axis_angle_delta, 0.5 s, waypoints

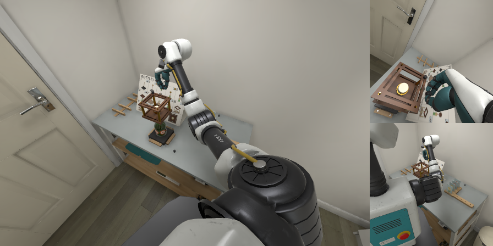R 601 -385 1096, 0 0 -100, 97 26 0, 6, tips 16 35 124, 24 58 125, 7 55 125, -10 43 55, -22 42 50. Base. Head -41 46. Camera 62 -59 1476, 51 -45 -73, -66 -75 1

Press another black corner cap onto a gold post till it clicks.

position: 0.1 0.0 0.0; gripper: 0.0; thumb: 0.1 1.0 -0.3; index: -0.1 -0.5 -0.2; middle: 0.0 -0.6 -0.2; ring: 0.0 0.0 0.0; little: 0.0 0.0 0.0
base: -3.8 -4.9 3.4
